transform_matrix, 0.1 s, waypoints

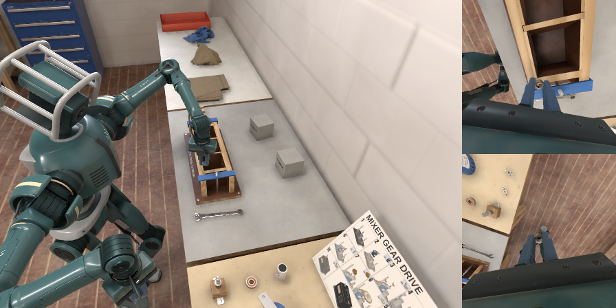R 377 -398 294, 1 0 -100, -57 -82 0, 16. L 418 225 166, 1 0 -100, 100 -8 1, 16. Base. Camera 639 -679 1065, -8 73 -68, 99 12 1
right matrix: 0.824 -0.566 0.006 0.377 -0.566 -0.824 0.002 -0.398 0.004 -0.005 -1.000 0.294; gripper: 0.016
left matrix: 0.075 0.997 0.005 0.418 0.997 -0.075 0.001 0.225 0.001 0.005 -1.000 0.166; gripper: 0.016
base: 0.000 0.000 0.000

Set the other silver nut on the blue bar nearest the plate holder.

right matrix: 0.827 -0.562 0.004 0.377 -0.562 -0.827 0.003 -0.397 0.001 -0.005 -1.000 0.294; gripper: 0.000
left matrix: -0.291 0.957 0.005 0.419 0.957 0.291 0.006 0.348 0.004 0.007 -1.000 0.177; gripper: 0.000
base: -0.001 0.000 -0.001
